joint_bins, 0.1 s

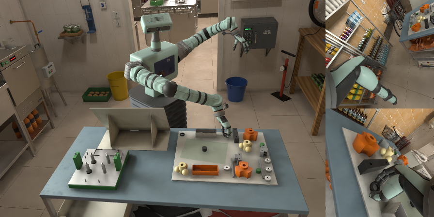R joints 89 18 -100 62 -143 76 -101, 602 -30 20, 0 0 -100, 92 -38 0, 27, tips 13 17 105, 20 56 105, 5 56 105. L joints -30 92 61 111 123 -95 46, 359 472 329, 0 0 -100, -100 0 0, 81, tips 13 10 103, 18 -89 104, 3 -89 105. Torso joints 301. Base. Camera 1297 -1103 1003, -64 56 -53, 69 72 -9

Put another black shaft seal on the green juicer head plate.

129 129 128 130 128 129 128 33 128 125 128 128 126 128 128 127 128 128 128 128 128 128 128 128 255 128 128 128 128 128 128 128 128 128 128 128 128 128
